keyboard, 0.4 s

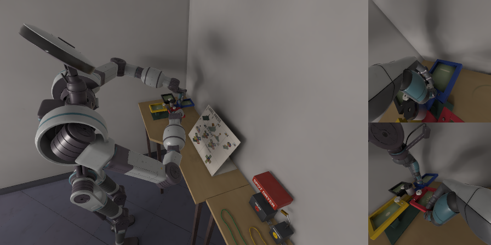R -64 925 1253, -48 67 57, 76 0 65, 1, tips 24 41 153, 27 70 155, 9 56 78. L -10 905 1448, 0 100 1, -25 1 -97, 13, tips 28 -41 153, 34 -74 153, 8 -75 153. Base. Camera 1019, 2 62 78, 100 -3 0

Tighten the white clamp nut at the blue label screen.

R> x1 L> e6 x12 thumb -6 1 0 index 0 -1 1
